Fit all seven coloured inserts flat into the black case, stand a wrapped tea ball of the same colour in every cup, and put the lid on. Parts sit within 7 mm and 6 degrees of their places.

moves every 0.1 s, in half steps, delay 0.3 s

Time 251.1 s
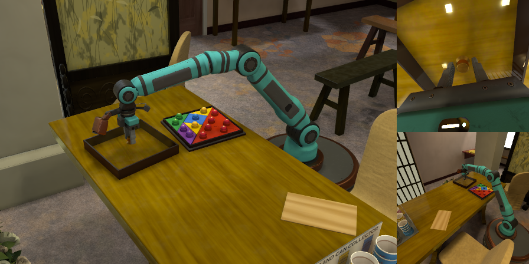C531 R424749644500600500558499418041

R502494500
R502486500
R505474503500500500490
R518454511500502500500
R537436521500504500500
R564422536500506500500
R585422551500506500500
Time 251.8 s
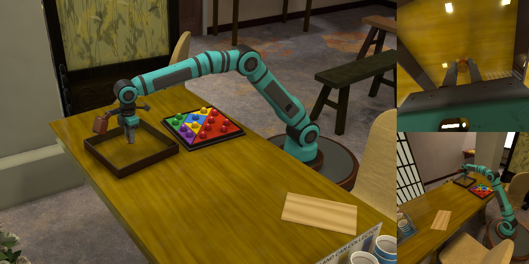C531 R425747644500600500558500418026

R602436562500506502500
R608454565500506502500
R611472566500506500500
R611484566500506498500
R611490568500506498500
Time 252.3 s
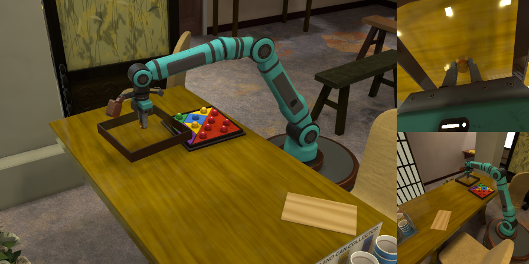C531 R441733654499600500554500416026

R611492568502506500500
R611490568502506500500
R611492566500506500500
R611492566500506500500
R611492566500508500500
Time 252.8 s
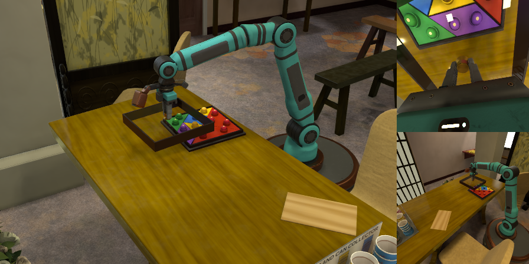C531 R466732669500600500549500413026

R609492567
R604492563500506500500
R590492554500506500500
R569494540500506500500
R541498525
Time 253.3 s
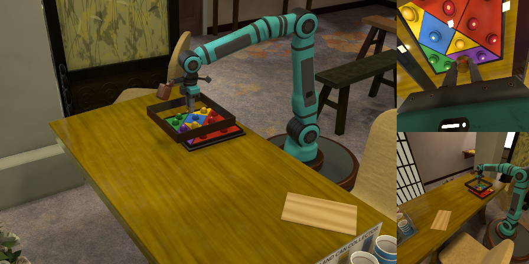C531 R491732685500600500545500411026

R518500511
R507504503
R502504502
R502504502
R502502502
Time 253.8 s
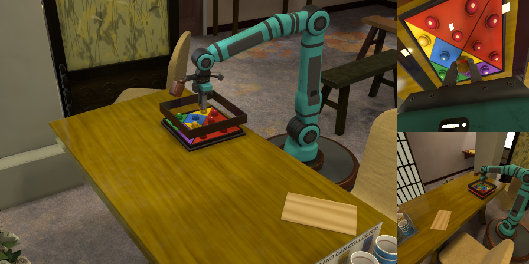C531 R503733692500600500542500409026

hold
hold
hold
R502504500500502500500
R502516500
